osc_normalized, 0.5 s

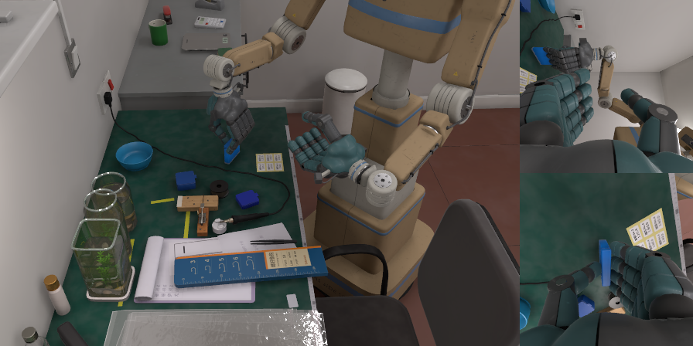R 490 -307 86, -4 11 -99, -26 96 11, 12, tips 0 -21 180, 43 16 183, 14 16 183, -14 16 183, -43 16 183. L 504 14 287, -12 -98 13, 7 12 99, 56, tips 0 42 180, 43 -39 183, 14 -39 183, -14 -39 183, -43 -39 183. Camera 1411 664 1075, -56 -51 -65, -68 74 0

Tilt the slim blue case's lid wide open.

[-0.036, 0.229, 0.320, 0.261, 0.088, -0.002, 0.99, 0.000, 0.000, 0.000, 0.000, 0.000, 0.000, 0.000, 0.000, 0.000, 0.000, 0.000, 0.000, 0.000, 0.000, 0.000, 0.000, 0.000, 0.000, 0.000, 0.000, 0.000, 0.28, 0.000, 0.000, 0.000, 0.000, 0.000, 0.000, 0.000, 0.000, 0.000, 0.000, 0.000, 0.000, 0.000, 0.000, 0.000]
